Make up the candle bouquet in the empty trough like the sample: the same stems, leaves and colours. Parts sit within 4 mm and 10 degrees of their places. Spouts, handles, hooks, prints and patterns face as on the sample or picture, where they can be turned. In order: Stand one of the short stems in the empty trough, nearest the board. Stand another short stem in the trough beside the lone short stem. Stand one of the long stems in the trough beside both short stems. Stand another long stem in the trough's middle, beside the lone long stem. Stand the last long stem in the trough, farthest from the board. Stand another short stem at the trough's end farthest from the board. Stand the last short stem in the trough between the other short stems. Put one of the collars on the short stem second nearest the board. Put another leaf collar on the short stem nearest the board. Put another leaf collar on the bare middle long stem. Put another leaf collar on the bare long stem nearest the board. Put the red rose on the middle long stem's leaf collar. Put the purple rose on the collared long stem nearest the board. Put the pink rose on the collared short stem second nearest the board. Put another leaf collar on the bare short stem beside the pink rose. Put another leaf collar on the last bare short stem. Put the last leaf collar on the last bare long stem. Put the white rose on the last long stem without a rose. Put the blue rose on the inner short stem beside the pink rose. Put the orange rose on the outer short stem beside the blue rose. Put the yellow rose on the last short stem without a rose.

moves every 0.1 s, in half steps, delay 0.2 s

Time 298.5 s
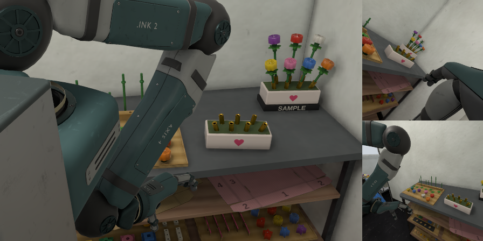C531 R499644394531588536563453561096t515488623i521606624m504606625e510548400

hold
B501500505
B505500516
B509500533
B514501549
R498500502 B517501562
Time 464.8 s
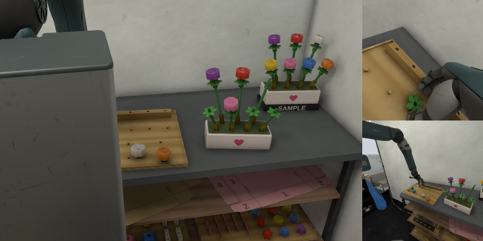C531 R431661504505600501485500599041t515519625i524575626m506574626e439527443

Rt500506500i500493500m500494500
Rt500506500i500493500m500494500
Rt500500499i500493499m500500499
Rt500500499i500492499
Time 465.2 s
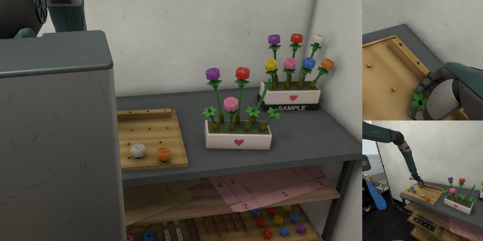C531 R431663504505600501485500599028t515524625i524566626m506568626e439528443

Ri499493499
Ri499494500
Rt500503500i499499500
Rt500504499m500499500
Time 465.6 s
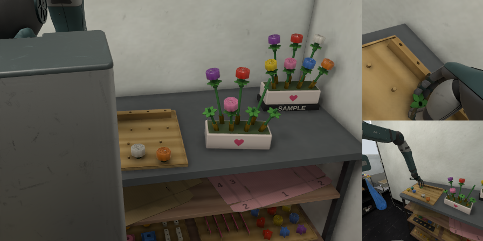C531 R431663504505600501485500599027t515523624i524560626m506569625e439528443

hold
Ri500498499
R500496500
R502478502
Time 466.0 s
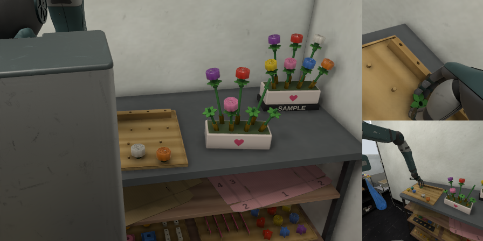C531 R431663504505600501485500599027t515524624i524561626m506570625e439528443

R507456505500502500500
R530434519498508502500
R555424533498514502500
R575424541498518502500
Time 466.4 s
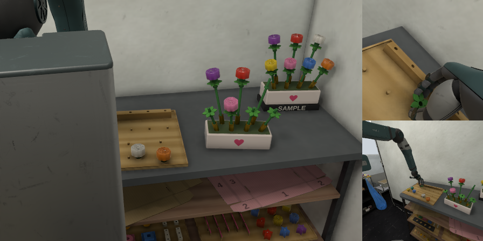C531 R434655506505600501488500599026t515523624i524561626m506569625e441521442

R585432541496520503500
R591440540496520503500
R597444539496520503500
R600446536496522503500
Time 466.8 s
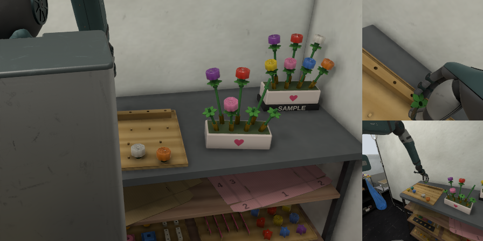C531 R450640514503600498501502600026t515523624i524561626m506569625e450511441

R603450532497524505500
R607452527499522504500
R608454523499522504500
R609454517497522505500
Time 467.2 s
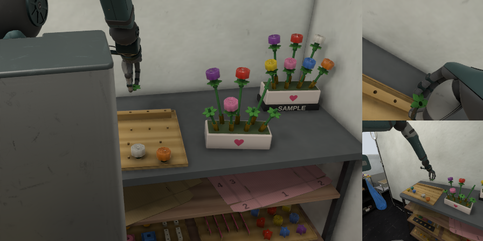C531 R470630520499600496517504598026t515524624i524561626m506569625e460508439

R610454512497524505500
R612456510497524505500
R611460506499522504500
R612462500499522504500
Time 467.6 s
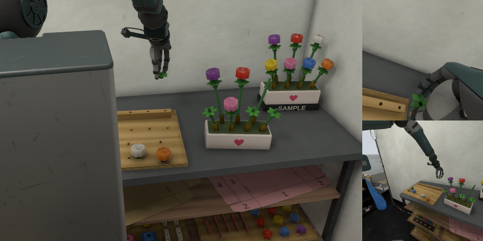C531 R492620523495600494533507594026t515524624i524561626m506569625e470506436

R613462495499522504500
R614462489499524504500
R613464485499524504500
R612466479499522504500
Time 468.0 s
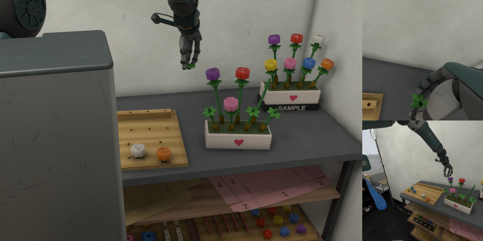C531 R515613523491599494548509587026t515524624i524561626m506569625e480507433

R611468475499522504500
R610470470499522504500
R610472466499522504500
R609476460499522504500
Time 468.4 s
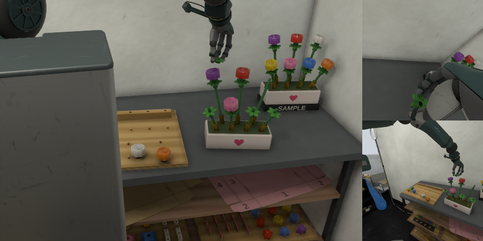C531 R538606518487599495561512578026t515524624i524561626m506569625e489510428

R607482452499522504500
R606492446500522502500
R599502443500520502500
R578520447500516502500
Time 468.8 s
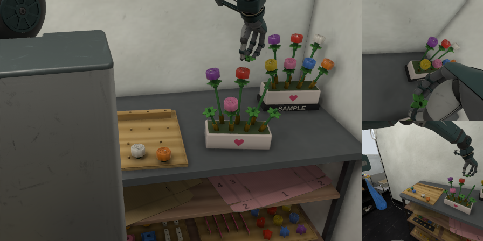C531 R559602508483598497573515567026t515524624i524561626m506569625e498514423

R551534458500512502500
R526536475
R506528489500502500500
R500514498
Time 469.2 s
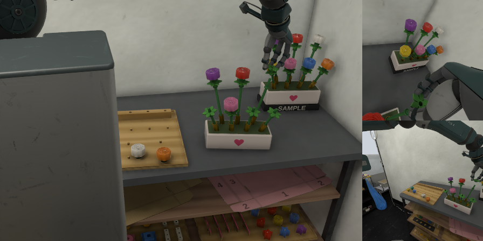C531 R571608500481598498578516560026t515524624i524561626m506569625e503521420

hold
hold
hold
R498504498500498498500
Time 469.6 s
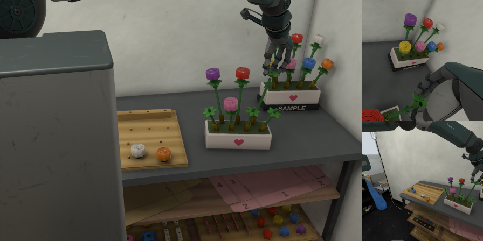C531 R571609500482598499579516560026t515524624i524561626m506569625e504522420

R496508499
R496510499500498498500
R498510500
R498512500
R496514501500500500500
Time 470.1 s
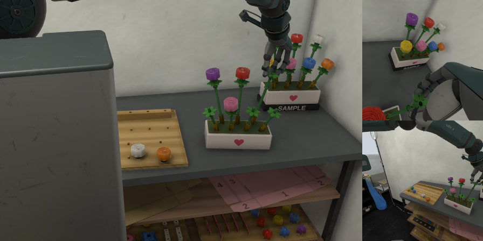C531 R570611499483598498578515561026t515524624i524561626m506569625e504522420

R494518499
R492522499
R494520501
R494516501
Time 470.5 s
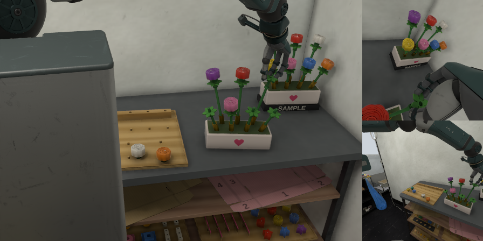C531 R569614499482598498578515561026t515524624i524561626m506569625e503523420

hold
hold
hold
R500500500
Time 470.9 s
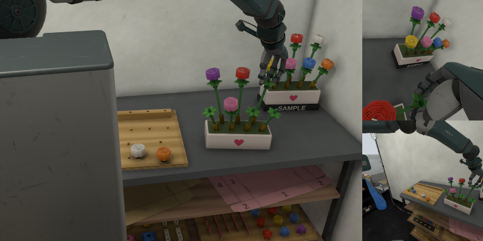C531 R568617500482598498578515561026t515524624i524561626m506569625e503524420

Rt501502500
R500502500t500501500i500499500
Rt500499500i500501500m500501500
Rt500497500i500504500m500504500
Rt500495500i500506500m500506500
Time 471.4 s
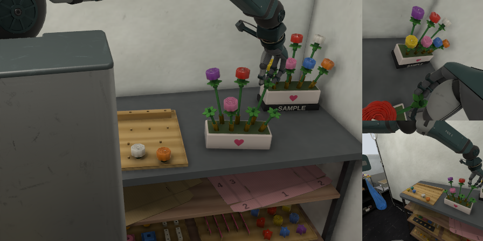C531 R568617500482598498578515561027t515523624i524561626m506570625e503525420

Rt500495500i500513500m500506500
R500496500t500499500m500501500
R504478499
R506458499m500499500
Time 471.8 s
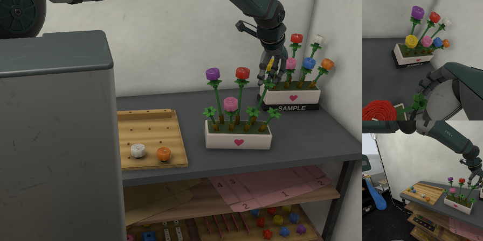C531 R568617500482598498578515561041t514518624i524573626m506576625e503525420

R502444489i499500500
R491442475500500498500t501495500i499505500m500505500
R467458455500498498500i500505500
R439482436500496498500m500504500
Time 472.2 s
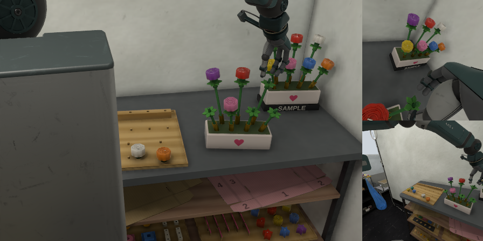C531 R569607497483599499578514561042t515518624i524576626m506576625e503514419

R420508429501494496500t500498500
R412522431501492496500
R407534438500490498500
R405540446500490498500
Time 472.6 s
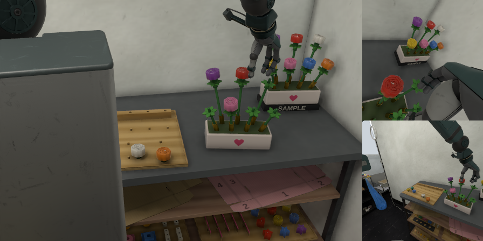C531 R554607484487599499576511564050t515514624i524580626m506579625e498493415

R404544453499488496500
R403544457499486496500
R401546461499484496500
R399548468501482496500
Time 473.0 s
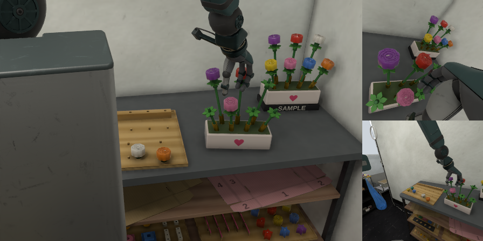C531 R535615474490599499570508571050t515514624i524580626m506580625e492487415

R398550474501480496500
R398550478501480496500
R397550482501478496500
R396552487501476496500
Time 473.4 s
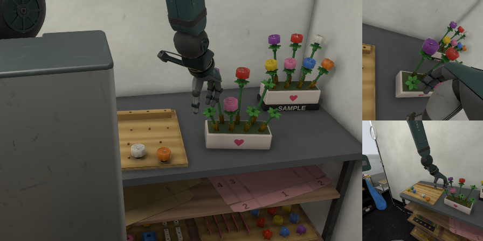C531 R514625468494600498560505580050t515514624i524580626m506580625e487488420

R395554493501476496500
R396554497501474496500
R396554501503474495500
R399556504504474497500
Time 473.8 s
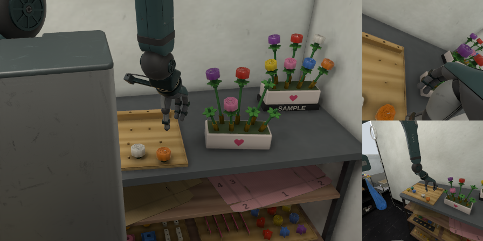C531 R494636466498600499545502589050t515514624i524580626m506580625e480496428

R410554508502476498500
R427548511500480498500
R455538508500488500500
R476526504
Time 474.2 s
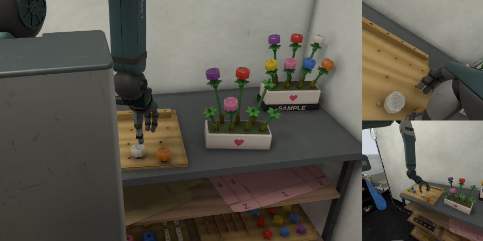C531 R476647467500600499530500596050t515514624i524580626m506580625e470506436

R492514501
hold
R498500500
hold
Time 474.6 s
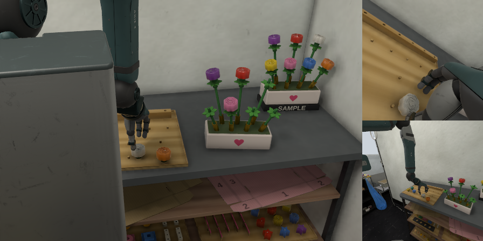C531 R473651468500600500528500596050t515514624i524580626m506580625e469510438

hold
hold
R502518500
R502534500
R500540500
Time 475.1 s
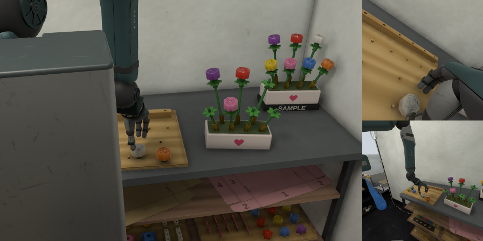C531 R473651468500600500528500596050t515514624i524580626m506580625e469511438

R500530502t500506500i500495500m500495500
R500518500
R500508500i500494500m500495500
R500502500t500504500i500494500m500495500
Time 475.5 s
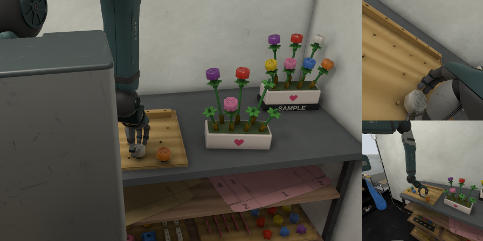C531 R473658468500600500528500596045t515517624i524577626m506577625e469518439

Rt500504500i500494500m500495500
Ri500497500m500495500
Rt500502500m500499500
Rt500508499i499495499m500497499
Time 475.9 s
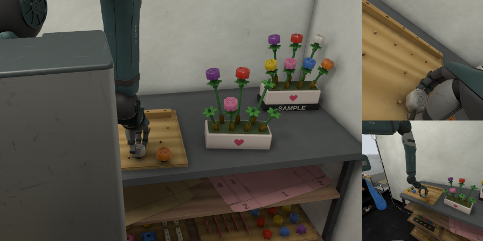C531 R473659468500600500528500596036t515520625i524571626m506571626e469518439

Rt501515497i499493498m500495498
Rt501516496i499492498m500493497
Rt502517496i499491498m500492497
R500496500
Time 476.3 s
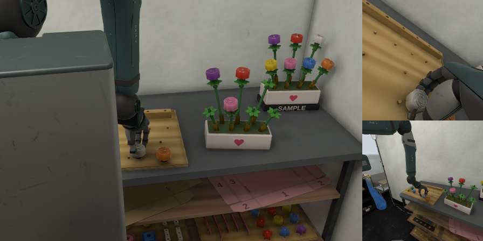C531 R473659468500600500528500596034t515522624i524570625m506571625e469518439

R500478500
R506458499500502500500
R526434495500508502500
R547420491498516502500
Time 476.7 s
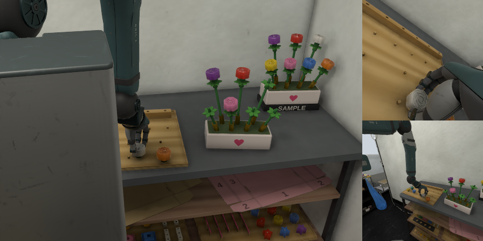C531 R473656468500600500528500596033t515522624i524570625m507571625e469514438

R569420489499520504500
R584430491497524505500
R595438495497526505500
R599442498497528505500
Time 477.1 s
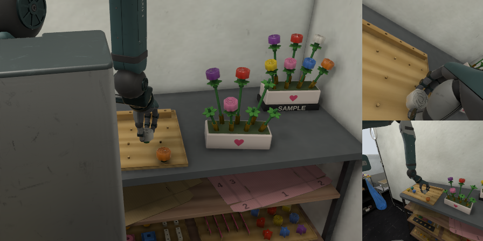C531 R484641466498600500539501592033t515522624i524570625m507570625e476498431

R602448502497528507500
R605450505497526507500
R604452511499524504500
R604452515499524504500
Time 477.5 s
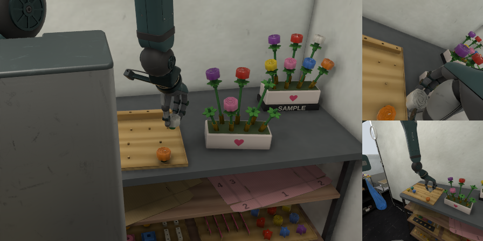C531 R503629466493600498556505583033t515522624i524570625m507570625e485489422

R603456520499522506500
R602458524499522506500
R603460530499520506500
R602460534499518506500
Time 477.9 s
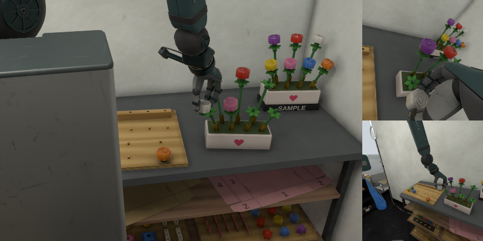C531 R524620470489599499569509572033t515522624i524570625m507570625e491486416

R599462539499516506500
R597464543499514504500
R596466547499512504500
R593468554501512504500
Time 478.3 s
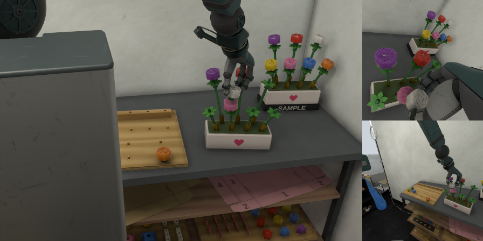C531 R545611477483599500577513563033t515522624i524570625m507570625e496490414

R590470559501510504500
R585474564500508502500
R570484562500504502500
R553494553
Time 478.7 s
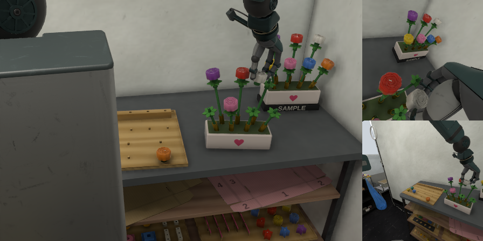C531 R563605489480598500581517556033t515522624i524570625m507570625e502504416

R528506531502502500500
R509512515
hold
R500502500
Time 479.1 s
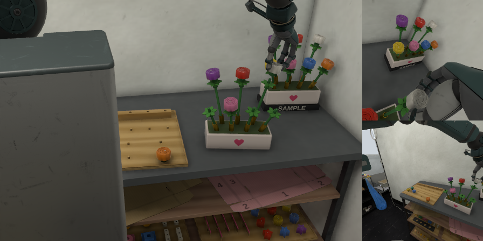C531 R572605497478598500582518555033t515522624i524570625m507570625e504518419

hold
hold
R498504500
R496508501
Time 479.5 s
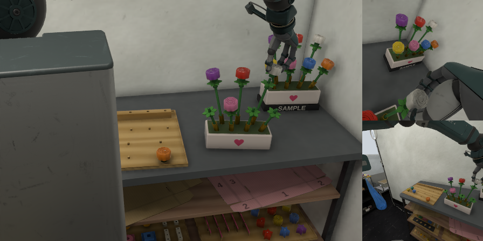C531 R572606498479598501582517555033t515522624i524570625m507570625e504518419

R494510501
R496510501
R496510501500498500500
R496512501
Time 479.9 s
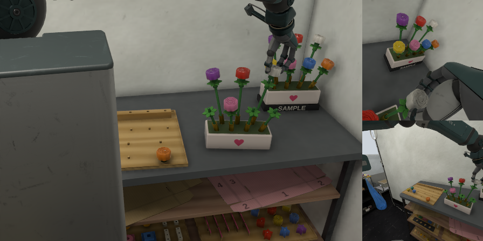C531 R572607498479598501582517555033t515522624i524570625m507570625e504519419

R494512501
R494514501
R494516501
R494518499
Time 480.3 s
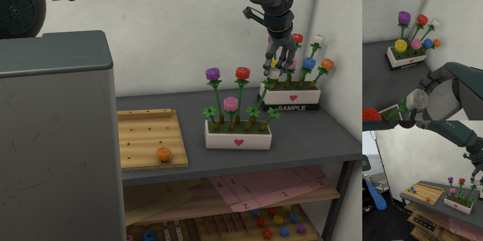C531 R571609498479598501582517555033t515522624i524570625m507570625e504520419

R496514499
hold
hold
R498504500t502512498i499493499m499494499
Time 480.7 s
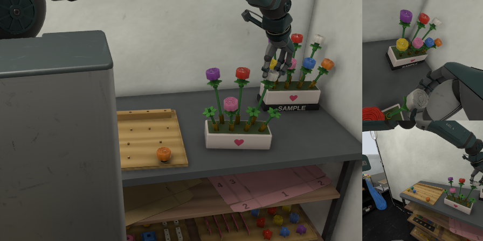C531 R571611498479598501582517555033t515522624i524570625m506570625e504520419

R498502500t501504500i500498500m500498500
R500502500t500499500i500501500m500501500
Rt500497500i500503500m500503500
Rt500496500i500505500m500505500
R500496500t500493500i500508500m500508500
R504476499t500496500m500505500
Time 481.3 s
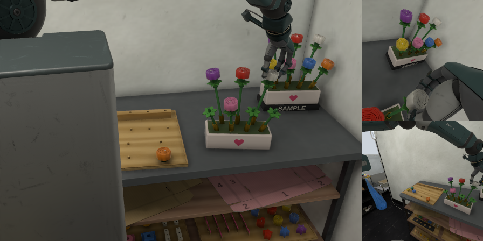C531 R571611498479598501581517555040t515519624i525573626m506574625e504521419

R504454497t500497500i499504500m500504500
R489446484
R466450468500498498500m500501500
R434470451500494498500
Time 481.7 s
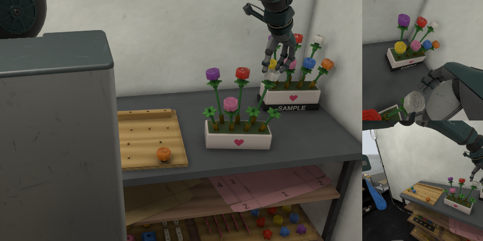C531 R570604497479598501582517555051t515514625i524580626m506580625e503513418

R408490442499492496500
R395508440499490496500
R392518445499488496500
R391526451500486498500
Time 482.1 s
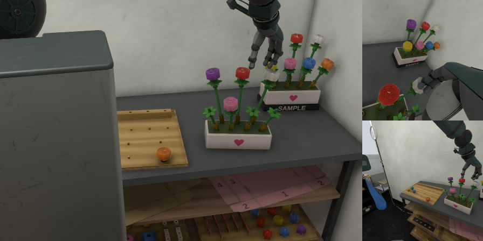C531 R554600486482598501579514560051t515514625i524580626m506580625e496490414

R388530455500484498500
R389534459499482496500
R388534464499480496500
R386536466499480496500
